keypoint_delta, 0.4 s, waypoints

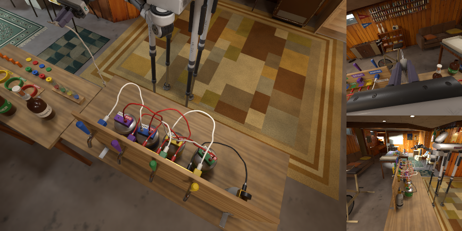R -443 466 666, -46 22 -86, -89 -1 46, 16. Base. Camera 1085, 5 88 47, 100 -5 0

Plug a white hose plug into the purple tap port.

R500500500486500507514500493 B496508500
